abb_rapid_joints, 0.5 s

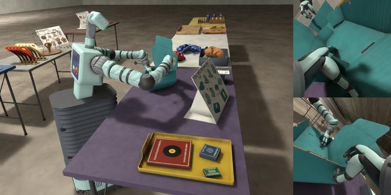R joints 53 73 -32 104 125 -51 -23, 558 -195 133, 19 35 -92, 43 81 40, 28, tips 15 12 90, 13 67 91, 5 37 62. L joints 68 47 -51 84 115 -73 -26, 563 101 -2, 2 -2 -100, -8 100 -2, 81, tips 15 32 89, 17 -111 90, 4 -110 91. Torso joints 153. Base. Camera -257 -1576 698, 38 82 -43, 89 -45 -6
T_ROB_R: MoveAbsJ [53.2,72.6,-32.2,103.9,124.7,-50.9,-22.6], vmax, fine, tool0;
T_ROB_R: g_MoveTo 27.8;
T_ROB_R: Set_thumb [14.7,11.8,90.3];
T_ROB_R: Set_index [13.1,67.5,91.3];
T_ROB_R: Set_middle [5.3,36.9,62.4];
T_ROB_L: MoveAbsJ [67.8,47.3,-51.5,84.4,115.1,-73.0,-25.9], vmax, fine, tool0;
T_ROB_L: g_MoveTo 80.6;
T_ROB_L: Set_thumb [15.1,31.6,88.8];
T_ROB_L: Set_index [17.4,-110.6,89.7];
T_ROB_L: Set_middle [3.6,-109.5,91.4];
Set_torso [153.2];
Set_base [0.0,0.0,0.0];

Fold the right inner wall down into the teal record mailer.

T_ROB_R: MoveAbsJ [65.2,68.5,-42.9,105.7,113.2,-49.8,-7.7], vmax, fine, tool0;
T_ROB_R: g_MoveTo 28.2;
T_ROB_R: Set_thumb [13.3,10.9,90.4];
T_ROB_R: Set_index [13.2,68.0,91.1];
T_ROB_R: Set_middle [5.3,37.0,62.4];
T_ROB_L: MoveAbsJ [68.0,46.5,-52.5,83.1,114.8,-73.8,-25.8], vmax, fine, tool0;
T_ROB_L: Set_thumb [14.6,30.5,88.7];
T_ROB_L: Set_index [17.4,-110.6,89.8];
T_ROB_L: Set_middle [4.7,-104.6,95.4];
Set_base [0.1,0.0,0.0];
